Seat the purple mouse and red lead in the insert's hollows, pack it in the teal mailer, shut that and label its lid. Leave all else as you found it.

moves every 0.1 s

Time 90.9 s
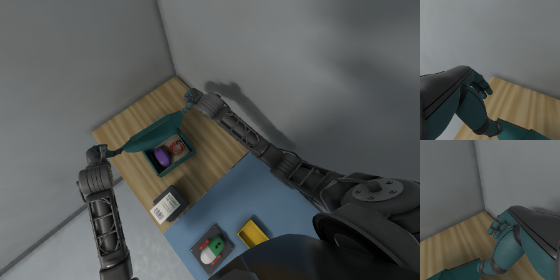C569 R472657354440580502512507599056t515511624i521582626m504582625r487583621e569641276 L401657302515580559599493484056t515489624i521418625m504417626r487417622e440644184

R499502499 L500502501
R493506499 L502507505
R486511498 L505513509e501500505
R484515496 L508517510e498499503
R486518493t500506500i500495500m500495500r500495500e496500499 L509518508t500495500i500505500m500505500r500505500e499499502
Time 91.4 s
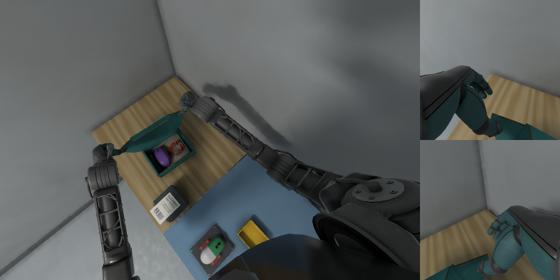C569 R466662352439580502512507599055t515511624i521582626m504582625r487583621e566641275 L403662306515580559599493484056t515489624i521418625m504418626r487417622e440643186

R488520491e499500500 L511518508e503500503
R490518492t500506500i500495500m500495500r500495500e500499502 L511517508t500495500i500505500m500505499r500505500e500500503
R494511495t500504500i500496500m500496500r500496500e500499502 L506511505t500496500i500504500m500505499r500504500e497499502
Rt500504500m500498500r500497500 Lt500496500i500503500m500503500r500503500
R500501500t500502500m500498500 Lm500501500
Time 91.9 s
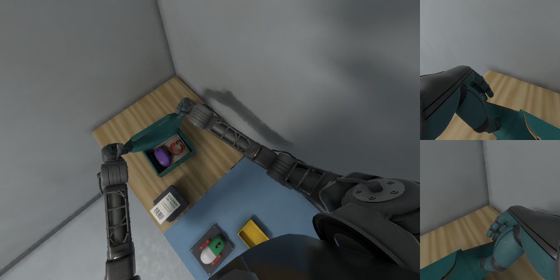C569 R463668350439580502512507599041t516519624i521575626m504575625r487576621e566641276 L406668308515580559599493484042t515482624i521425625m504425625r488424622e440643186

Rt500504499i500496499m500498499r500493500 Lt500497500i500504500m500504500r500505500
Rt499503500i500494500m500495500r500496500 L500500500t500496500i500505500m500505500r500505500
Rt499504500m500495500r500495500 Lr500505500
Ri500496500m500496500r500495500 Lt500496500i500505500m500504500r500505500
Rt500503500i500494500m500495500 Lt500497500i500505500m500505500r500505500
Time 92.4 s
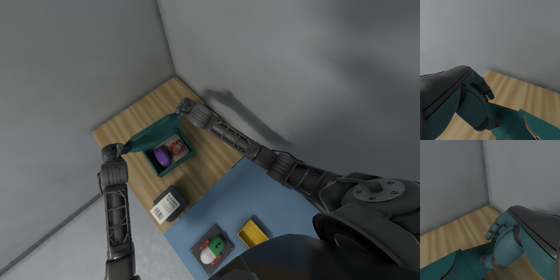C569 R463669350440580502512507599030t515524624i521569625m504570625r487568621e566641276 L406668308515580559599493484031t515477624i521431625m504431625r488431622e440643186

Rt500504500m500495500r500495500 Lt500497500i500505500r500505500
Ri500495500m500495500r500495500 Lt500496500i500505500m500504500r500506500
Rt500504500i500494500m500495500r500495500 Li500505500m500505500r500506500
Rt500504500i500495500m500495500r500495500 Lt500496500i500505500r500506500
Rt500504500i500495500m500495500r500495500 Lt500496500i500505500m500505500r500506500
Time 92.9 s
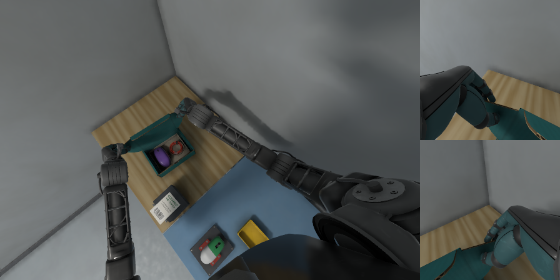C569 R463669350440580502512507599017t515528624i521560626m504562625r487561621e566641276 L406668308515580559599493484019t515473624i521439625m504438625r488440622e440643186

Rt500504500i500494500m500495500r500495500 Lt500496500i500505500m500505500r500506500
Rt500505500i500494500m500495500r500495500 Lt500495500i500505500m500505500r500506500
Rt500499500i500494500m499500500r500495500 Lt500501500i500505500m500505500r500506500
Rt500502499m500499499r500494500 Li500505500m500499500
Rt501507498i500497498m500497498 Lt500501500i500505500
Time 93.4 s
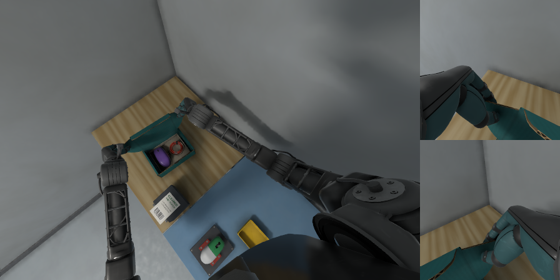C569 R463669350439580502512507599011t515530624i521553626m504559625r487553622e566641276 L406668308515580559599493484013t515472624i521446626m504441626r487448622e440643186

R500500500t502513496i500495497m500496498 Lt500491498i500502499m500501499
Rt502515496i500495497m500495498 Lt501486497i500504498m500505499
Rm500494498 Lt501483496i500505497m500507498
Rt502510498 Lt502488497
Ri499496498m500493497 Lt502489497i499504498m500508497r500502500
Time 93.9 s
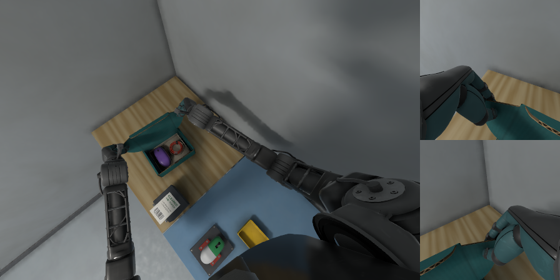C569 R463669350440580502512507599003t515536623i521550624m504559625r487551622e566641276 L407668308515580559598493484004t515465623i521451624m504442626r488449622e440643186

Rt502510497i499495498m500493497r500499500 Lt502489497m500509497
Rm501492497
Li500504499
hold
R501500499 L501500499500499500500
R504500493499503502500 L506500494501496499500
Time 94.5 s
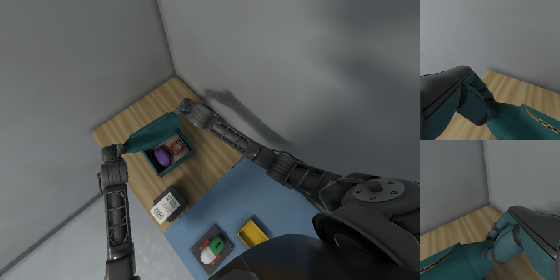C569 R463669350439580502512507599002t515536623i521549624m505557625r487550622e566641276 L407668308515580559599493484003t514465624i521451624m504443626r488451622e440643186

R508501486498506504500 L512501489503493497500e507503489
R510501480498508505500e511506484 L516501486504492496500t503487496i500505498m501509496r500502500e504502484
R508501478498509505500e514504488 L518501486505491497500e508503485
R504502478498509506500e509505486 L520502490505491497500e517505489
R501503477498510506500i500494498r500499500e505505484 L523502494506490496500e517504493
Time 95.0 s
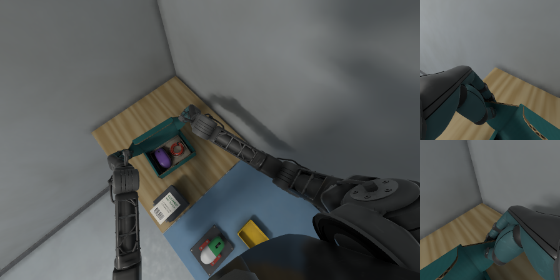C569 R467669341434575509525511596001t513538623i521550624m505558625r487550621e571643269 L413668302509575566599489498000t513462623i521451624m504443626r488452622e445645179

R496504476499510507500e503504486 L524503497507490496500t505491498i499506498e512503495
R492504476499510508500i499491497r500501501e503503490 L525503500508490497500i498508497m500510496r500499500e507502497
R488505476499509508500t502505499i498489495r499504502e500502493 L525504504507491498500i498510496r499496502e505501501
R486505477500507508500i499490496r499507503e498501495 L524504506507493498500t502494498i498510496r498492503e502500504
R483506478500504506500r498510505e496500499 L524505509505496498500m501508496r498489505e499500507
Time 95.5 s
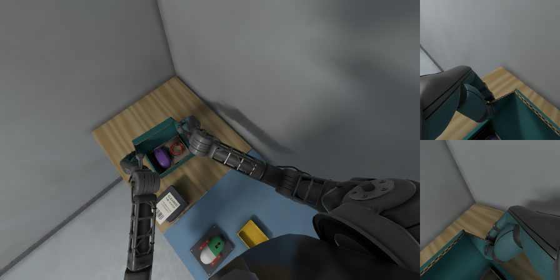C569 R465669332428566521540516590000t516541622i521557626m505557625r489542618e573645264 L423669301499565576598484514000t516459623i521444627m503444626r489460618e448646178

R483507480500502504500r498513506e493501498 L524506510503498499500i499514495m501507497r497487506e495499509
R486505486 L516505509t498492497r498492504e496499508
Rt498506498m499499500r500502500 L509503506m501504498r500502499e498500504
Rt496508497m499500501 Lt495489496r501504498
R493502494i498483494m500501501
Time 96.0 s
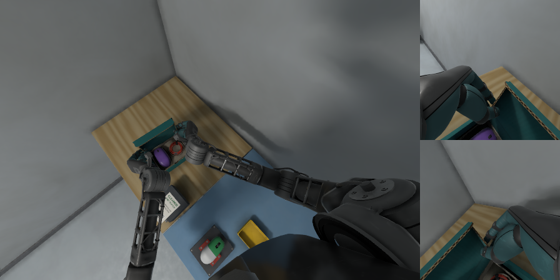C569 R462670328427563525544516588005t519536624i522559627m504554624r488551622e571645263 L428669303496563577597484518006t519464624i520441627m504446625r487451622e447646180

Rt496507497m500498499
R494503494 L507504503t494490496i500517494m500503499
R497507490502495501500 L511508497502505502500
R501511484506494501500t496508498m500499500 L514513490504507507500
R505515481509493501500 L516518486505509509500
